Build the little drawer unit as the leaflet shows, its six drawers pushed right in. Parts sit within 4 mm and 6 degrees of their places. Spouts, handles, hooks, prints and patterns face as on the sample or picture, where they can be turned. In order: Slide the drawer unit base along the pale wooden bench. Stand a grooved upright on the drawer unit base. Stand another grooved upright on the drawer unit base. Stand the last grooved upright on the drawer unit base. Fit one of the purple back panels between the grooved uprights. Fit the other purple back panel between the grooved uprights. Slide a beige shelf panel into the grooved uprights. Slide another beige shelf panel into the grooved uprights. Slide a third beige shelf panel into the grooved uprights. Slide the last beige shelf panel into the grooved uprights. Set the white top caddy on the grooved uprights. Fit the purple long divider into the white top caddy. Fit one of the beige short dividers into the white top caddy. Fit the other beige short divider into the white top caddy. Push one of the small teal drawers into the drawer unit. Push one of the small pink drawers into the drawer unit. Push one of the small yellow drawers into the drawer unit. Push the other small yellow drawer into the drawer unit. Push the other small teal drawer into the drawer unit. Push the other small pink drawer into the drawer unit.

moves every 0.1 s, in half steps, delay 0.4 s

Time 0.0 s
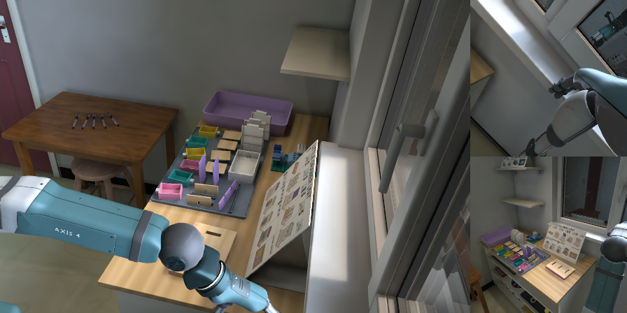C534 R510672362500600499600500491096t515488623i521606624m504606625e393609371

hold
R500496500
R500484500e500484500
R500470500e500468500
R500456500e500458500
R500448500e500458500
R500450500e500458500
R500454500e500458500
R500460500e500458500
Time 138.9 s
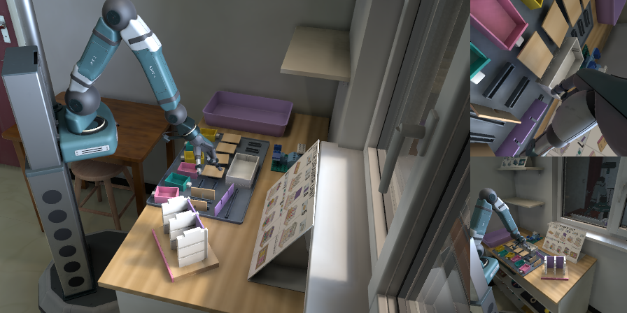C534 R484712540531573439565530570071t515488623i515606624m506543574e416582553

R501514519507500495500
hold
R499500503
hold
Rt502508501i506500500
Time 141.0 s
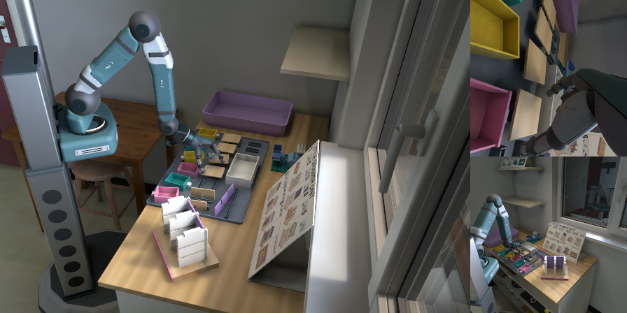C534 R486723561544579456574496567057t517498624i521596625m506543574e431593561

R505500496523524519500
R506496493531532524500
R506496493533538523500
R504498494534540520500
R503498492535544516500
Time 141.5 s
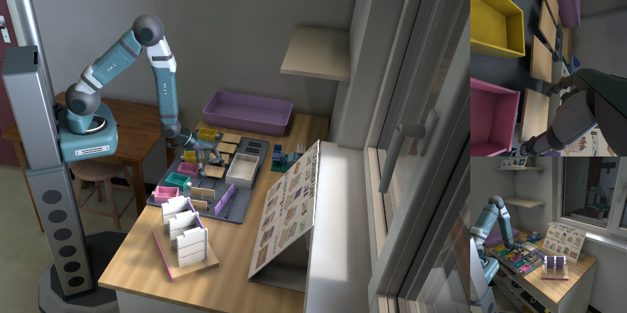C534 R487727560537583458579496562057t517497624i521596625m506543574e434595561

R502500490533546512500
R502500490532544510500
R501500493533546506500
R500500494534548503500
R499500492533546501500
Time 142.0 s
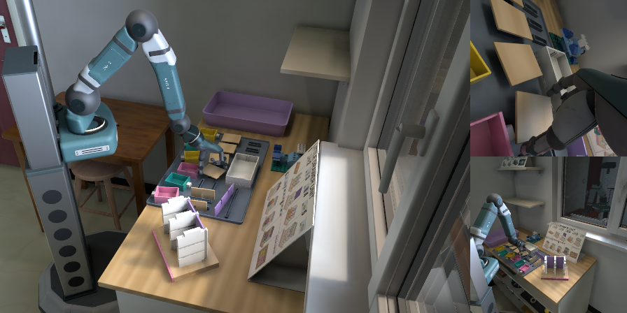C534 R487727559509597479596498528057t517497624i521596625m506543574e429592558

R499502492532546498500
R497502493532546493500
R493502494533546491500
R493504494534546488500
R493504494535544485500
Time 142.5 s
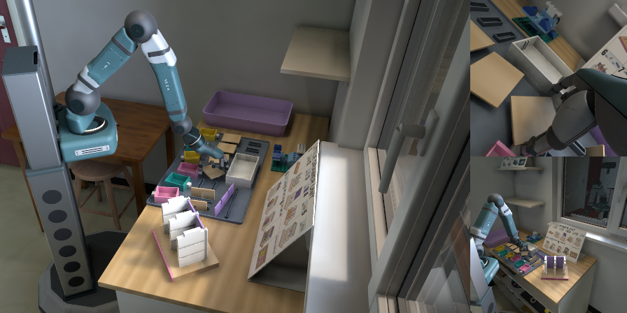C534 R487727558502600508599500485057t517497624i521596625m506543574e429591556

R494504496534542482500
R492504497532538478500
R494504496527530480500
R495504498520520485500
R497502499511510491500
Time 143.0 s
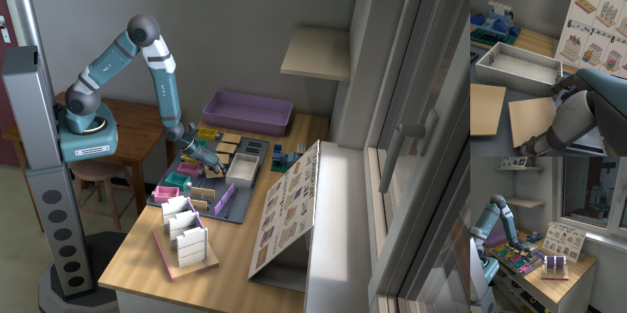C534 R486727558521591535584501446057t517497624i521596625m506543574e432594554

hold
hold
R503494501493494505500t498505500i494494500
R503482501488486512500
R503458501482482514500t498505500
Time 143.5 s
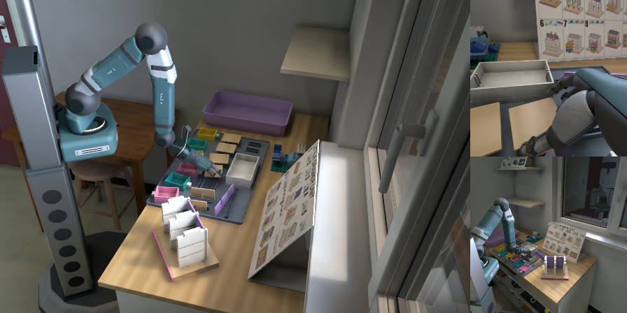C534 R486728558540580545572502431057t517497624i521596625m506543574e437599553

R504444500478478514500t500504500i499494500
R506454498469468515500t500512500i500486500m500500498
R506476493460458514500t500501500i500501500m500500501
R506492493459452515500m500500501
R506498493459450515500
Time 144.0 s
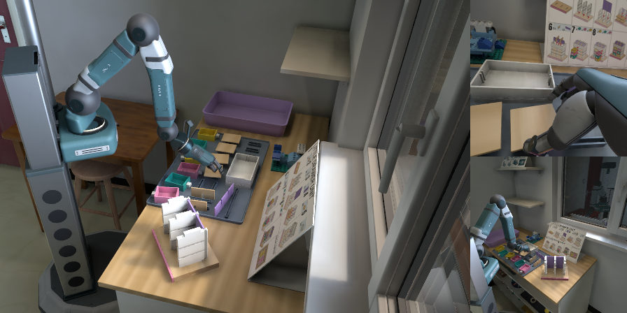C534 R486722558530587540579501438049t515503624i516590625m506543574e431593553

R506504493460450514500i500502500
R501514493464454513500
R502524495477470507500
R501528497490486502500
R500520500
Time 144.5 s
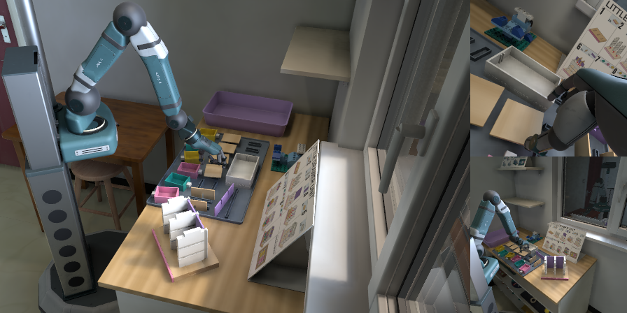C534 R486718555506599513597497475046t515505625i515589625m506543575e422586554

hold
hold
hold
R500510506503500501500
R498518512503502501500
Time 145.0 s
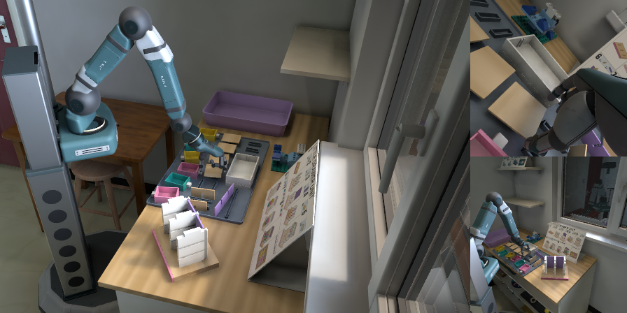C534 R486723554501600499600499494047t515504625i515589625m506543575e426588554

R499524509503502501500
R500526504
R501518502
R500506500
hold
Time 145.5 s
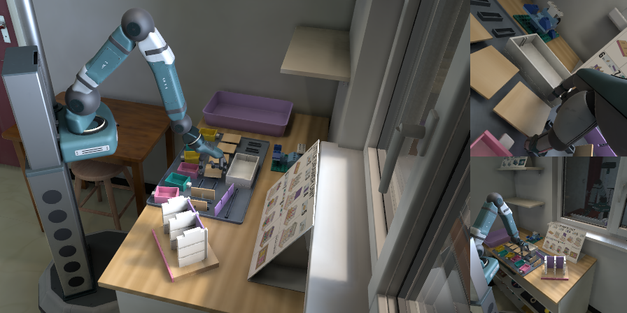C534 R486726555500600501600500493047t515504625i515589625m506543575e427590554

R500500500
Rt500504500i500495500
hold
Rt500504500i500495500
Rt500501500i500498500
Rt500507500i500492500m500500498
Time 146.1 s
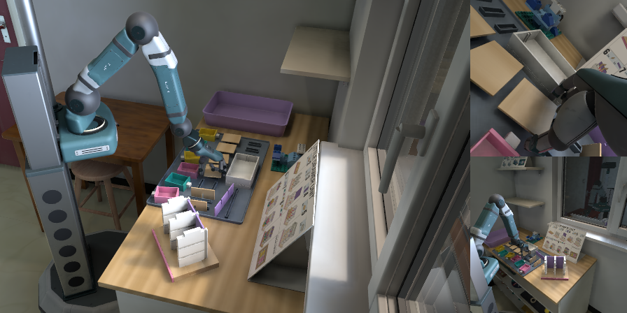C534 R486729555500600501600500493046t515505625i515589625m506543575e430592554

Rt500513500i500487500m500500497
Rt501515499i501486499m500500497
Rt501516498i501486498m500500497
Rt501516498m500500497
Rt500510499i500492499m500500497
Rt500502500i499496500m500500497
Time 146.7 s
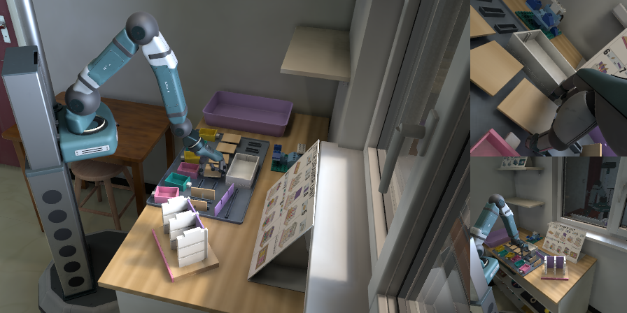C534 R486729555500600501600500493037t515510625i515581626m506543573e430592554

Rt501497501i500500501m500500497
Rt501496501i500502501m500501498
Rt501496500i500502500
R500502500t500493500i499506500m500500502
R499504498t500487501i499513501m500498504
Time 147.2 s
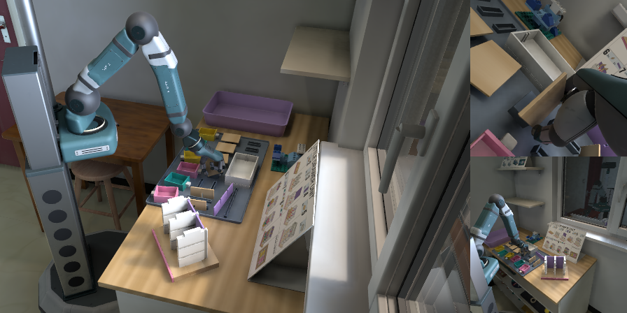C534 R486729555500600501600500493020t515522624i516572624m506543568e430592554

R501504497t500484500i499517500m500500507
R501504497t501487500i500513500m500500506
R499504498
R499504498t500497500i500503500m500501502
hold
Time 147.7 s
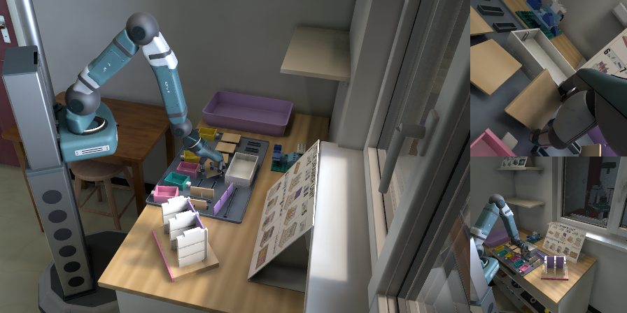C534 R486729555500600501600500493033t515513625i515580626m506543568e431593554

hold
hold
hold
hold
R500498500506508500500t500502500i500499500
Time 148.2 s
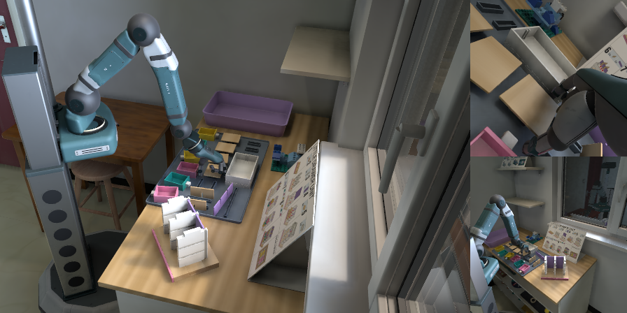C534 R486730555500600501600500493053t515500625i515593626m506544574e431593554

R501494502512516497500t500510501i500491501m500500498
R499494503514518496500t500503500i500498500m500499500
R499494503512516497500t501511500i501490500m500500498
R500496500508512499500t500500499i500501500m500500501
Rt500496499i500504499
Rt500494499
Rt500496500
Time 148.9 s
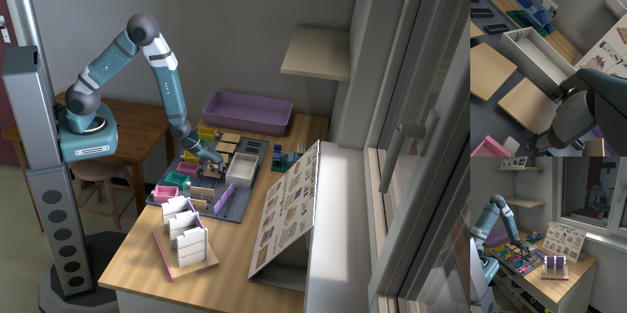C534 R486730555502600507599500484045t515506625i515588626m507544573e431593554

Rt500505500i500495500
Rt500503500i500498500
Rt500507500i500494500m500500498
Rt500503500i500497500m499500500
Rt500504500i500495500
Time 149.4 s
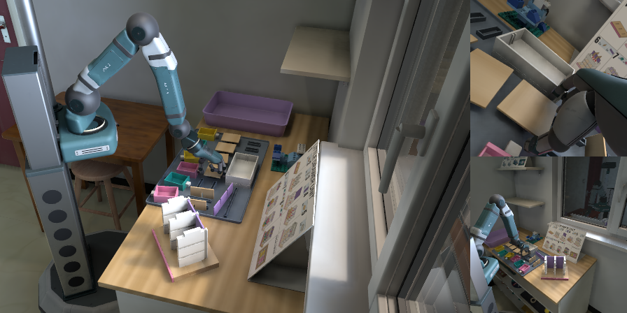C534 R486729556503599511598500479049t515503624i515591625m506544574e431593554

Rt500505500i500494500m500500497
Rt500506500
Rt500507500i500494500
Rm500500497
Rt500506500i500495500m500500497
Rt500505500
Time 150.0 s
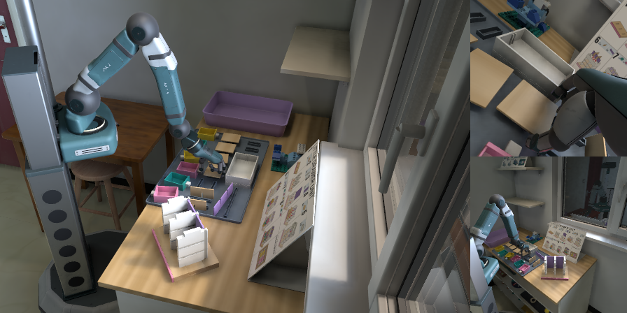C534 R486729556503599511598500479042t515507624i515586625m506544572e431593554

Rt500504500i500497500
Rt500501500i500499500m500500501
Rt500499500i500501500
Rt500497500i500503500
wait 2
Rm500500503
R500498500m500500504
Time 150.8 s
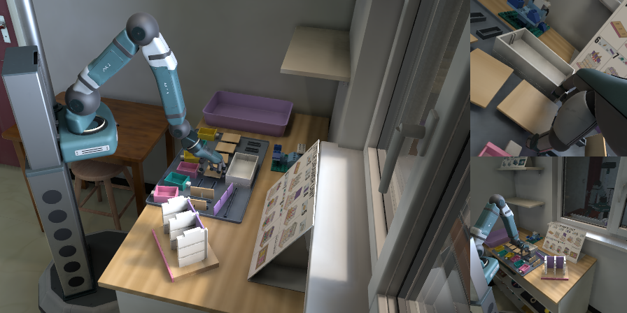C534 R486729556503599511598500479043t515507624i515587625m506544568e431593554

R500496500m500500504
R500496500m500500503
hold
hold
hold
Rt500502500i500497500
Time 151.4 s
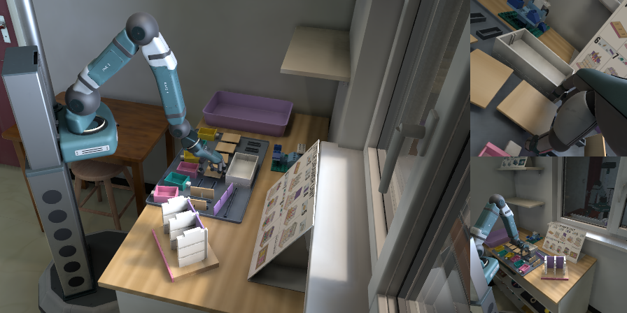C534 R486729555503599511598500479046t515505624i515589625m506544572e430593554

Rt501506500i501493500m500500499
Rt500502500i500498500m500500501
Rt500506500i500495500m500500499
Rt500509500i500491500m500500497
Rt501510500i501490500
Rt501510500i501489500m500500497
Rm500500497
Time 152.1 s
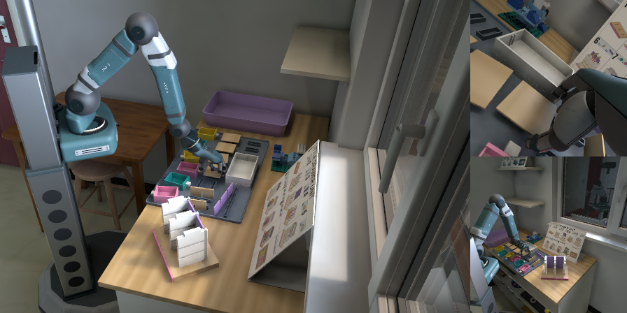C534 R486728555503599511598500479043t515507624i515586625m506544574e430592554

Rt500511500m500500497
Rm500500497
hold
R500492500t501513499i501488499m500500497
R500476500m500500497
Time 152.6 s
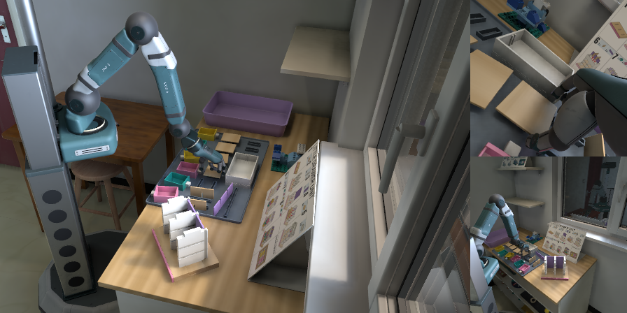C534 R486728555503599511598500479041t515508624i515585625m506544569e430592554

R498460496m500500497
R496450491500502500500m500501498
R490450476500506500500t501512500
R480454452500512500500t501511500i501489500m500501499
R469454426499518503500
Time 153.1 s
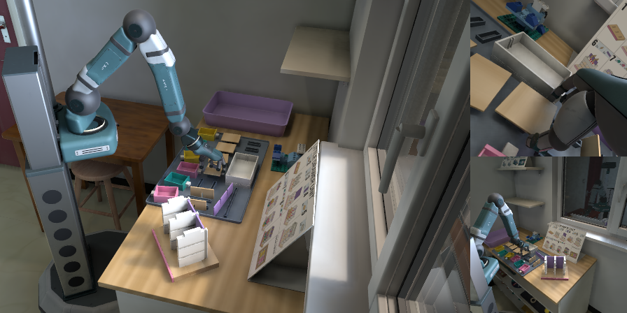C534 R486725555503599511598500479041t515508624i515585625m506544565e428591554

R461450401499524503500
R456446388498528501500t500513499i500488499
R454444383498530501500i500487499
R453446381498532501500t501513499
R452446379498532501500
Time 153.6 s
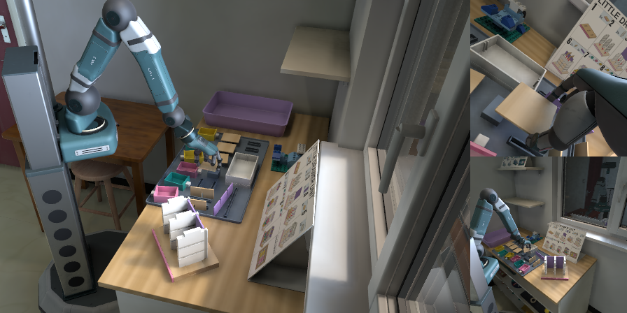C534 R481712543503599510595500469042t515508624i516585625m506545563e415582551

R451448377497530503500
R451450375497530503500t500512500i501489500
R449462372496532502500
R446478371498532501500
R445492367499530503500
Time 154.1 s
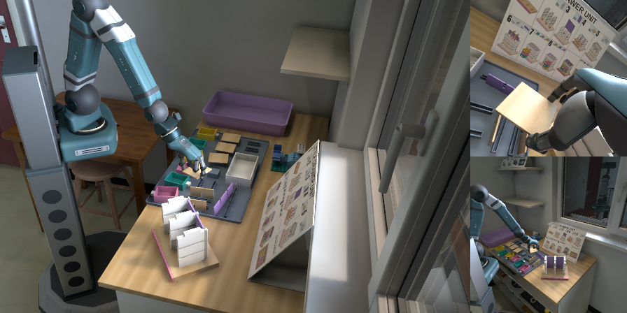C534 R469698514505600508582500443041t515508624i515585625m506545563e397575547

R445498367497530503500t501513499i501487499
R445500367496528502500
R445502367497526503500
R445516371499524503500t499493500i499508500m500499508
R450536384498520501500i499510501
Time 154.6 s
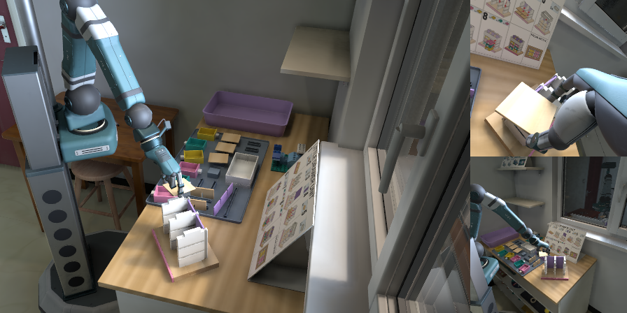C534 R457691482505600506563501423041t515508625i515585625m506545563e390574542

R468532427498512501500m500500507
R486514471498504501500t500497500m500500505
hold
hold
Rm500500501
